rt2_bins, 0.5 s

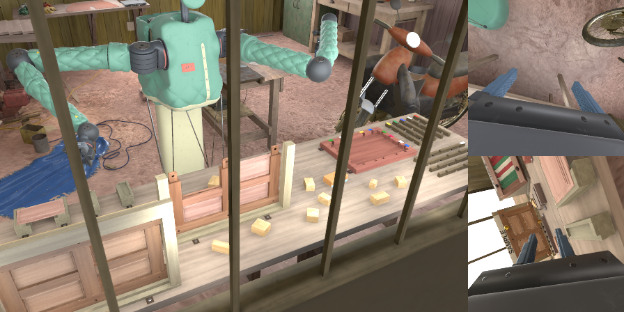R 490 -694 143, 80 -46 -39, -34 20 -92, 37. L 246 766 284, 0 0 -100, 0 100 0, 110. Base. Camera 1906 -812 1038, -73 43 -54, 51 86 0

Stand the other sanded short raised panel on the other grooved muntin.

0 111 84 105 106 88 177 168 128 128 128 128 128 128 0 128 128 128
